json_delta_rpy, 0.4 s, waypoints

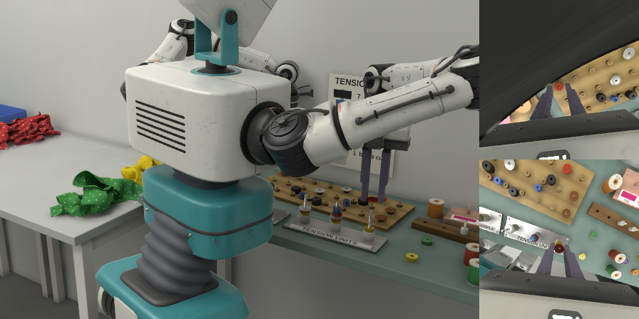R 349 -196 109, 0 0 -100, 45 -89 0, 24. L 477 201 51, 0 -1 -100, -12 -99 1, 33. Base. Camera -616 -873 585, 62 72 -33, 76 -65 0

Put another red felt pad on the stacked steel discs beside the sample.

{"right": {"position": {"x": -7.6, "y": -3.9, "z": -8.0}, "grip": 0.14}, "left": {"position": {"x": -0.9, "y": 0.2, "z": -7.9}, "rotation": {"roll": 0.0, "pitch": -0.1, "yaw": -0.1}}, "base": {"forward": -0.1, "left": 0.0, "turn_left": 0.0}}
